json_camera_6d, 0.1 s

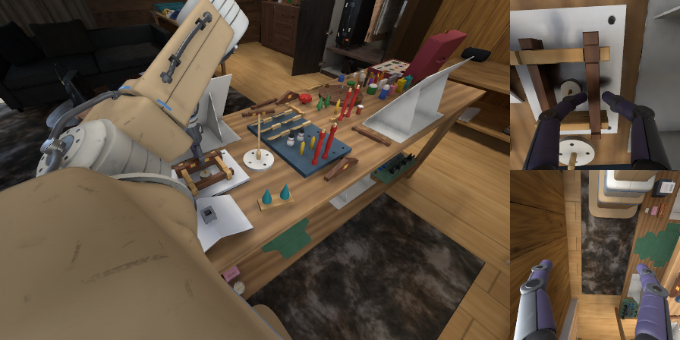R 382 187 141, 0 71 71, -57 -58 58, 126, tips 0 -74 146, 0 74 147. L -200 -37 711, 0 70 71, -55 -59 59, 22, tips 0 19 145, 0 -19 146. Base. Head 55 45. Camera 537, 0 -70 -71
{"right": {"position": [0.382, 0.187, 0.141], "rotation": [-0.820, 0.405, -0.404, -0.572, -0.581, 0.579], "gripper": 0.126, "thumb": [0.000, -0.074, 0.146], "index": [0.000, 0.074, 0.147]}, "left": {"position": [-0.200, -0.037, 0.711], "rotation": [-0.837, 0.391, -0.383, -0.547, -0.593, 0.591], "gripper": 0.022, "thumb": [0.000, 0.019, 0.145], "index": [0.000, -0.019, 0.146]}, "base": [0.000, 0.000, 0.000], "head": [0.961, 0.786]}

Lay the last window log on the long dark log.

{"right": {"position": [0.382, 0.187, 0.141], "rotation": [-0.820, 0.404, -0.405, -0.572, -0.581, 0.578], "gripper": 0.126, "thumb": [0.000, -0.074, 0.146], "index": [0.000, 0.074, 0.147]}, "left": {"position": [-0.200, -0.037, 0.711], "rotation": [-0.837, 0.391, -0.383, -0.547, -0.593, 0.591], "gripper": 0.029, "thumb": [0.000, 0.022, 0.145], "index": [0.000, -0.023, 0.146]}, "base": [0.000, 0.000, 0.000], "head": [0.960, 0.786]}
